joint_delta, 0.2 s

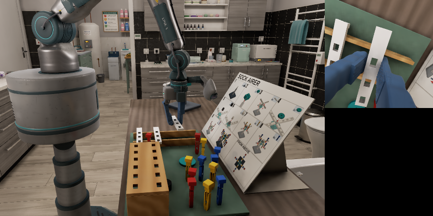R joints 41 52 107 0 21 66, 420 -339 78, 0 0 -100, 96 -29 0, 21. Torso joints 337. Base. Camera -20 -1060 413, 43 85 -31, 89 -46 -1

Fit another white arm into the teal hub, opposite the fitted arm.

R447480503507518434479 B500500500
